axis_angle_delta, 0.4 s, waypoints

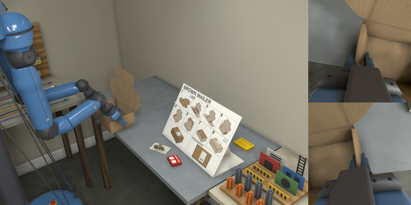R 524 -117 837, 53 1 -85, 2 -100 0, 13. L 517 103 836, 50 0 -87, 2 -100 1, 31. Base. Camera -143 -1490 1803, 47 73 -49, 82 -57 -6

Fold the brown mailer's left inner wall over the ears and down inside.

right position: 0.0 0.2 -0.2; rotation: 0.70 0.36 0.62 0.6; gripper: 0.8
left position: 0.2 0.6 0.0; rotation: 0.14 -0.99 0.05 2.5; gripper: 1.7
base: 0.0 0.0 0.0
